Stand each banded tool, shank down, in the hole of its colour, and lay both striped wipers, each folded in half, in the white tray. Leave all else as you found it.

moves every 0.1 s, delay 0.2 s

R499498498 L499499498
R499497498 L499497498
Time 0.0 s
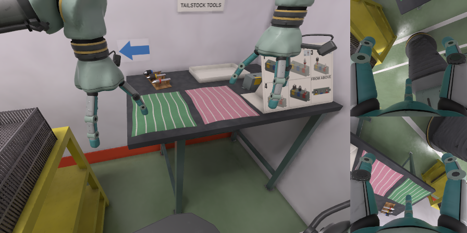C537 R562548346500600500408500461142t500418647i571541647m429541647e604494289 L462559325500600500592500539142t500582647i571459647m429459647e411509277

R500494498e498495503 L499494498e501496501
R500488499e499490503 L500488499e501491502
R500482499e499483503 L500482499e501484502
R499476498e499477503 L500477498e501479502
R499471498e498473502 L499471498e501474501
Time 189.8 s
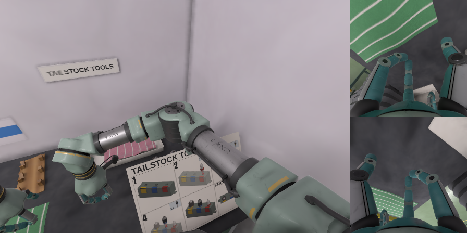C537 R436638315499600502537502407050t500420647i509505647m491505647e504565329 L386638295500600503463497593051t500580647i509495647m491495646e362551233

hold
hold
hold
hold
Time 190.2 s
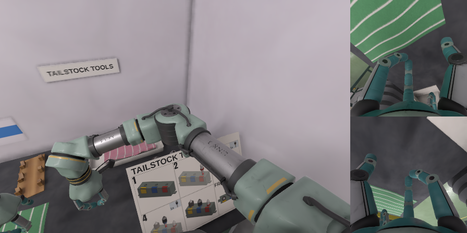C537 R434638312500600500537500407050t500420647i509505647m491505647e502566327 L385638292500600500463500593051t500580647i509495647m491495646e362550232

hold
R502499500
R502499501 L502499501
hold
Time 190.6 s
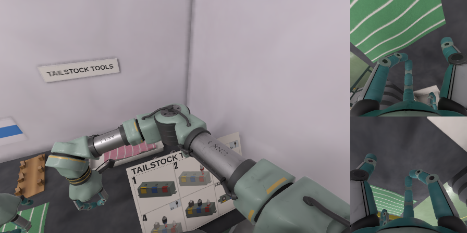C537 R434639312500600500537500407050t500420647i509505647m491505647e502566327 L385638292500600500463500593051t500580647i509495647m491495646e362550232

hold
hold
hold
B499502500
B498510500
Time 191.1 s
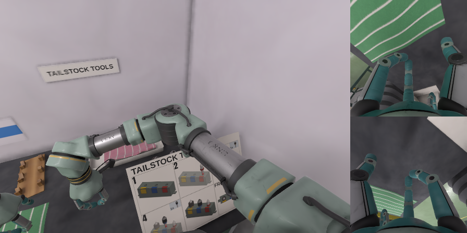C537 R434639312500600500537500407050t500420647i509505647m491505647e502566327 L385638293500600500463500593051t500580647i509495647m491495646e362551232

B495520500
B492531499
B490541499
B488549500
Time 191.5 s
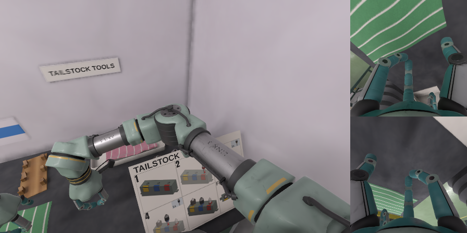C537 R433639311499600500537500407050t500420647i509505647m491505647e501566327 L384638292500600500463500593051t500580647i509495647m491495646e361550231

B487554500
B486557500
B486558499
B486556499
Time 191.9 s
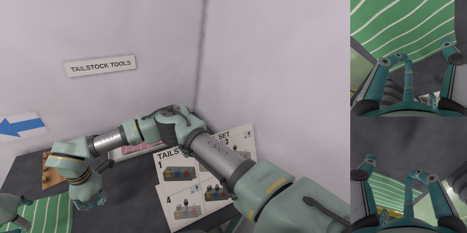C537 R434639312500600500538500407050t500420647i509505647m491505647e504566329 L385638292500600500463500593051t500580647i509495647m491495646e364551234

L503498500 B487553499
B488547500
B490539500
B493530500
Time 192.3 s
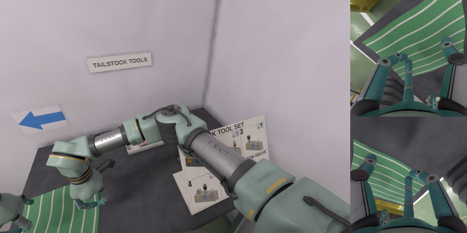C537 R435639312500600500537500407050t500420647i509505647m491505647e505566329 L385639293500600500463500593051t500580647i509495647m491495646e365551234

B495519500
B498508500
hold
hold
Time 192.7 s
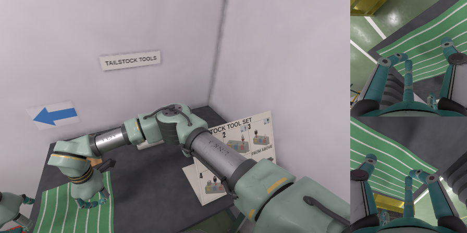C537 R436639313500600500537500407050t500420647i509505647m491505647e505566329 L386639294500600500463500593051t500580647i509495647m491495646e364551234

hold
hold
hold
hold
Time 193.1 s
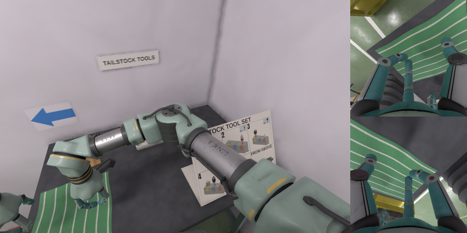C537 R434639312499600500537500407050t500420647i509505647m491505647e502566327 L385638292500600500463500593051t500580647i509495647m491495646e361550232

hold
hold
hold
hold
